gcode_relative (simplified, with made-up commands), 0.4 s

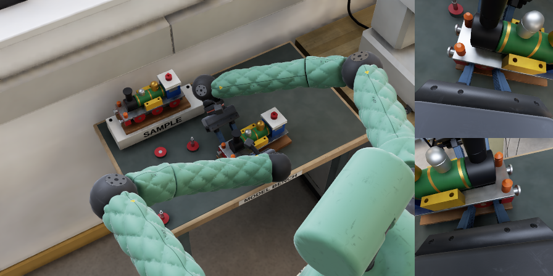R 697 -300 37, -76 13 -64, 18 98 0, 40. L 621 -286 39, 70 -12 -71, -17 -98 0, 40. Base. Camera -73 438 1552, 45 -37 -81, -67 -74 -4

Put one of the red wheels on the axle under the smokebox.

T1 G91 G1 X-0.7 Y-0.1 Z0.3 A0.0 B0.0 C0.0 S30.0
T2 G91 G1 X9.0 Y-1.5 Z0.1 A0.0 B0.0 C0.0 S29.6
